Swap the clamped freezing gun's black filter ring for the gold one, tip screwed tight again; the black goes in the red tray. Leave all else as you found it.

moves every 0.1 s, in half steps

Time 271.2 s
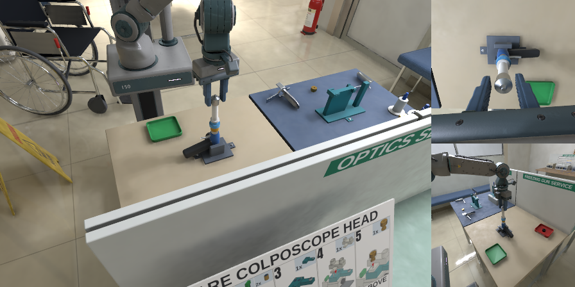C546 R499614402500600500418500443035e487547488

R498500499500386500500
R500500500502384501500
R500500500500384500500
R500500500500384500500
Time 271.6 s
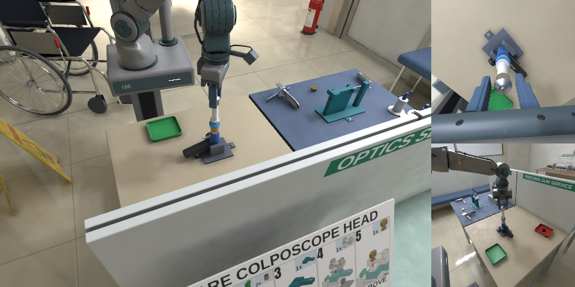C546 R499615401500600500486500401035e481541486

R500500500500386500500e472478489
R500498500500386500500
R500500500502386501500
R498500499502384501500
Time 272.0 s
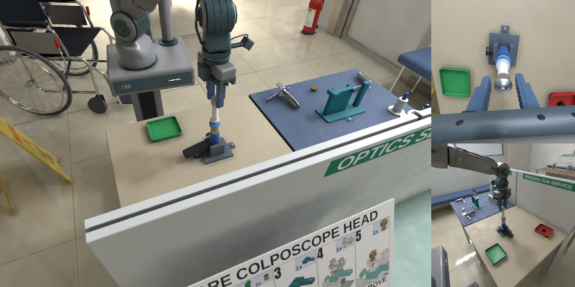C546 R499615401500600500563500422035e475537484

R500500500503384499500e472484485
R500498500501384498500
R500500500500386500500
R500500500500386500500
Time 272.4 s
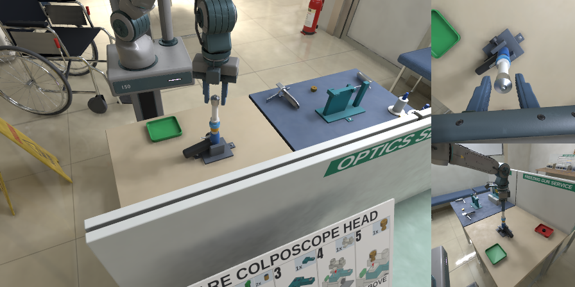C546 R499615401500600500600500493035e468533480

R500500500500386500500
R500498500501384498500e477490487
R497500501503384499500
R500500500500384500500
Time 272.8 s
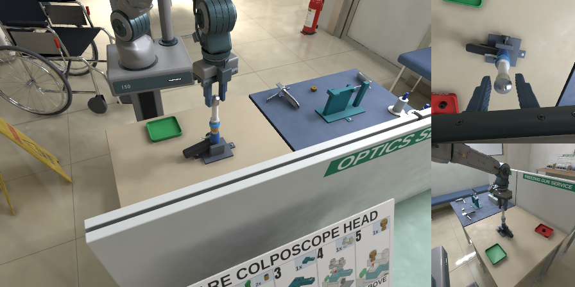C546 R499615401500600500573500569035e463531477

R500500500500386500500
R500500500500386500500
R500500500500386500500
R500498500500384500500e481496489
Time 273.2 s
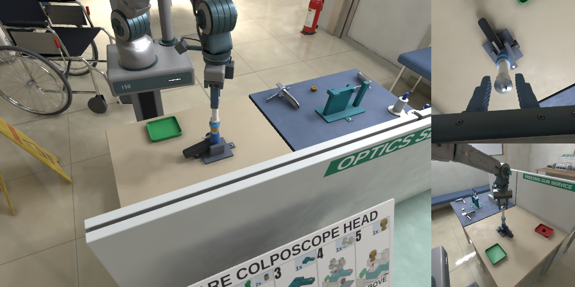C546 R499614401500600500499500600035e458529474

R499498502500384500500
R500500500501384498500
R498500499501386498500
R498500499500386500500e484498488
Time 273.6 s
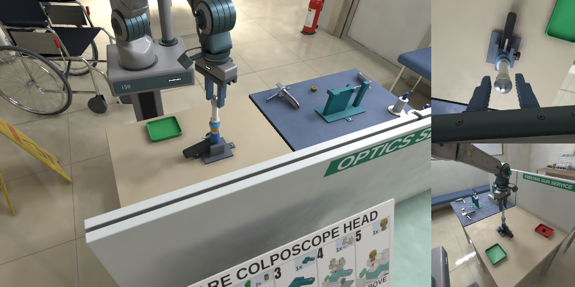C546 R499614401500600500426500568035e453529471

R500500500500384500500
R502500501500384500500
R498500499501386498500
R498500499501386498500
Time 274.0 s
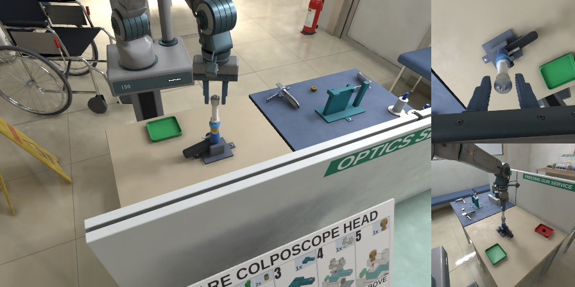C546 R499614401500600500400500492035e450528468

R500500500500392500500e487500490
R500500500500430500500
R502500501500472500500
hold
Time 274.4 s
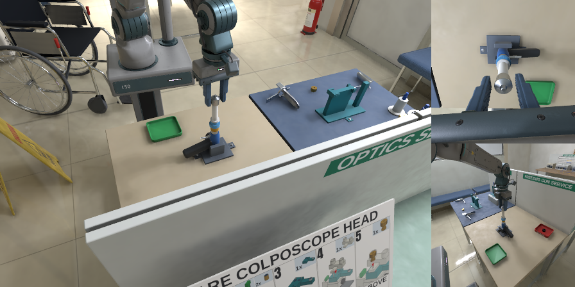C546 R499614401500600500412500452035e448528467

R500500500500500500465
hold
hold
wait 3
R500498500500544500500
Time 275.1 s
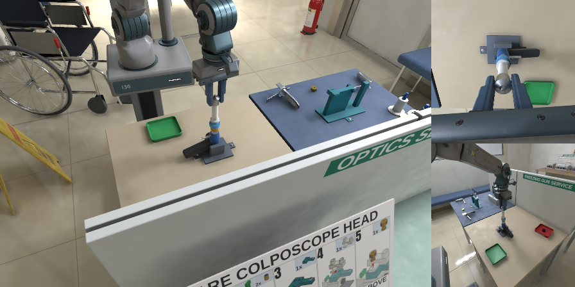C546 R499614401500600500412500452023e448529467

R500500500500588500500
R500500500500610500500
R500500500500610500500
R500500500500610500500e521500516
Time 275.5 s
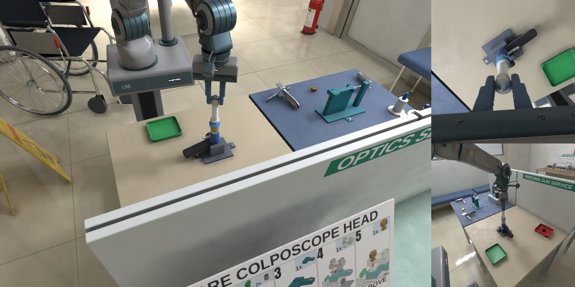C546 R499614401500600500402500519023e451529469

R500500500499610502500
R500500500499610502500
R500500500499610502500
R500500500499610502500
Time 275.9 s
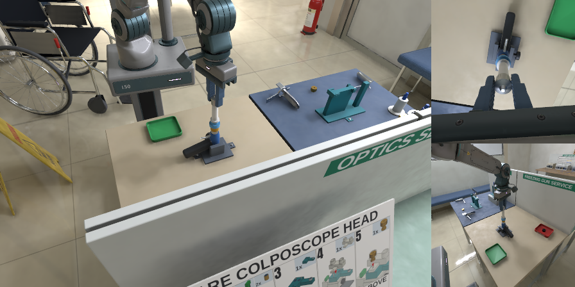C546 R499615401500600500444500583023e455529472

R500500500499610502500
R500500500500610500500e524506515
R500500500500610500500
R500500500500610500500
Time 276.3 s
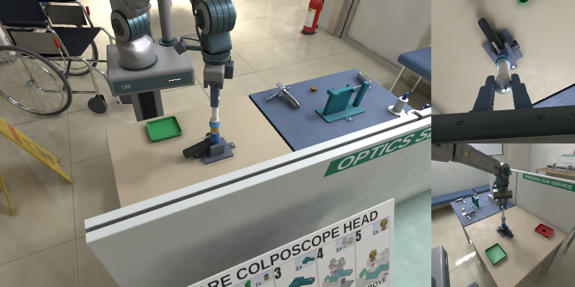C546 R499615401500600500519500598023e459530475

R500500500500610500500
R500500500500610500500
R500500500500610500500e528510515
R500500500499610502500
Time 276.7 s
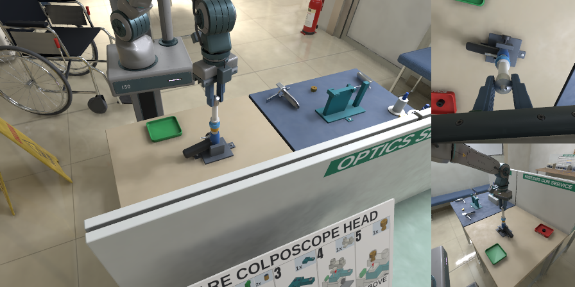C546 R499615401501600500583500556023e463531478

R500500500499610502500
R500498500500610500500
R500498500499610502500
R500498500499610502500
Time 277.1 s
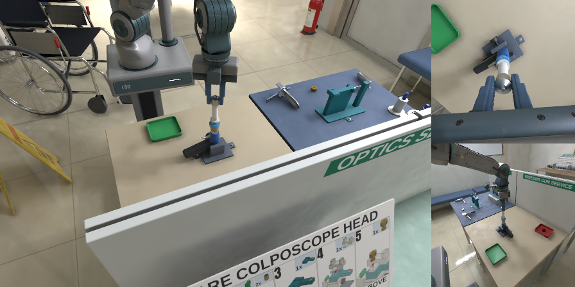C546 R499615402500600500598500481023e468533481

R500498500500610500500e533518515
R500498500500610500500
R498498499499610502500
R498498499499610502500
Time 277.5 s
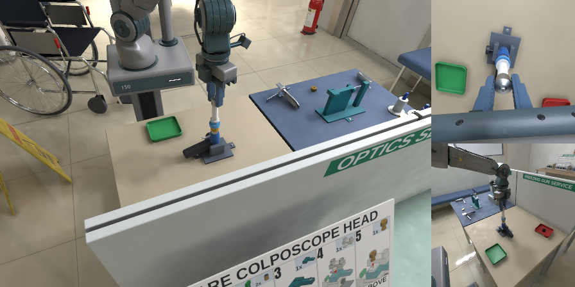C546 R499615402500600500556500417023e475537484

R498498499500610500500
R498498499500610500500e533524513
R498498499500610500500
R500498500499612502500
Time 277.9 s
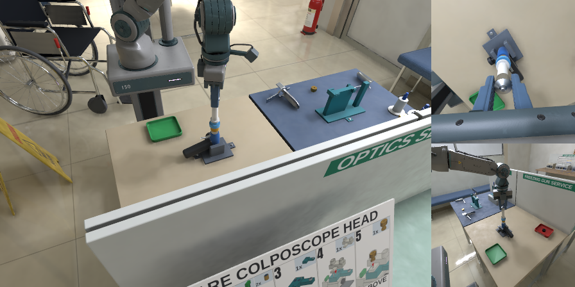C546 R499615401500600500482500402024e481541486

R500498500500606500500
R500500500500570500500
R497500501500530500500
hold
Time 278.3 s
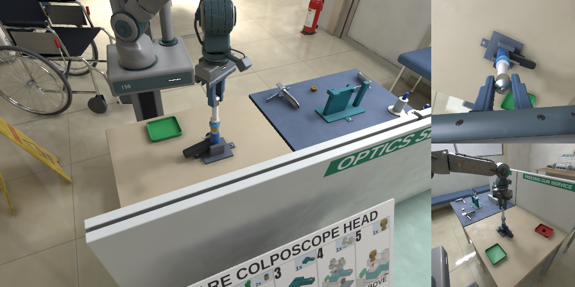C546 R499615401500600500437500422024e484544487

hold
R497500501500520500500
R497500501500534500500
R499500502500528500500
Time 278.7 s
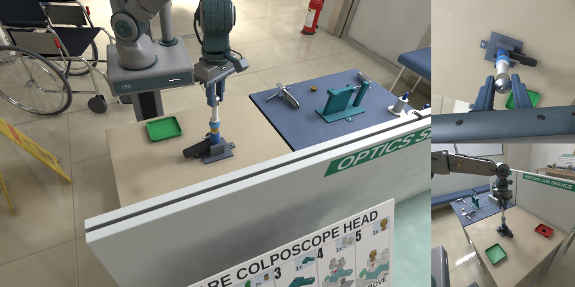C546 R499615402500600500429500430024e485545487

R500500500500514500500
hold
hold
R500500500500502500537
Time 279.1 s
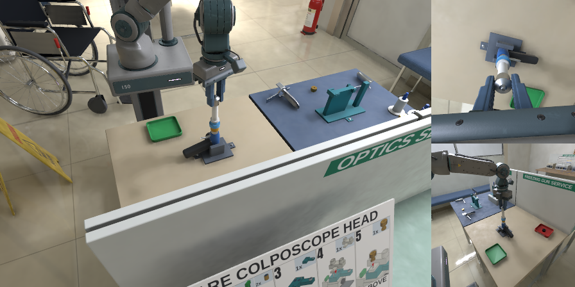C546 R499615402500600500425500433024e485545488

hold
hold
hold
R500496500
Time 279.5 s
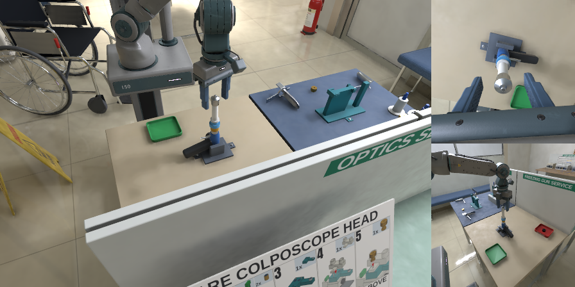C546 R499615402500600500425500434061e485545488

R500478500
R498458499e494494504
R496434505
R492424512
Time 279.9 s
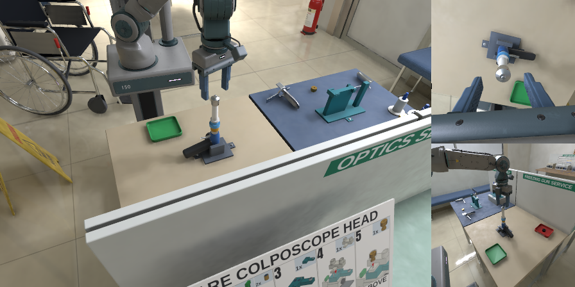C546 R499605402500600500425500434061e484544488

R478426527
R470444541
R470462541
R477476529
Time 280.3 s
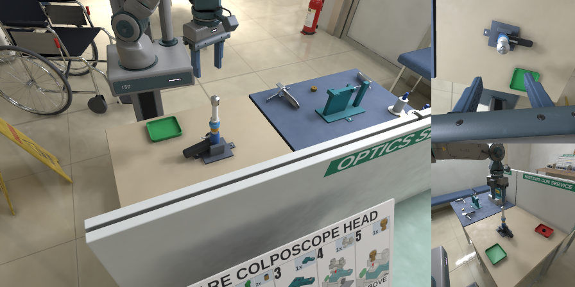C546 R493594409501600500425500434061e478536495

R489490515
hold
hold
hold
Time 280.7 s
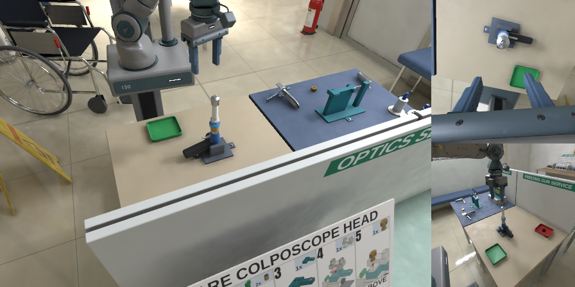C546 R492594411500600500425500434061e477535497

hold
hold
hold
hold
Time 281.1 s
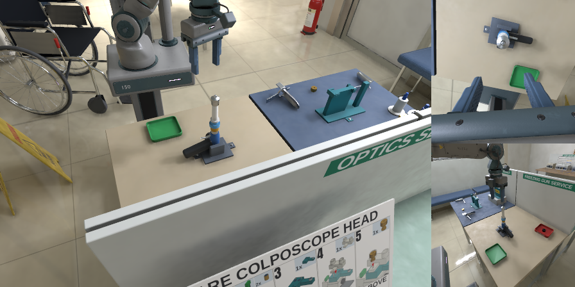C546 R492594411500600500425500434061e477535497

hold
hold
hold
hold
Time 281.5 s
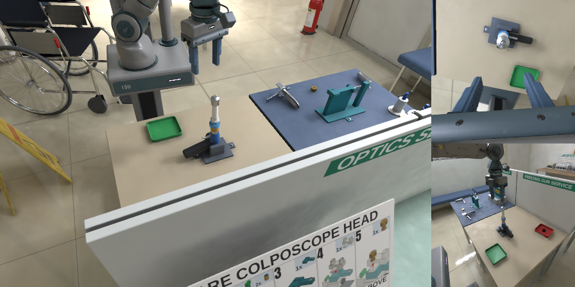C546 R492594411500600500425500434061e477535497

done
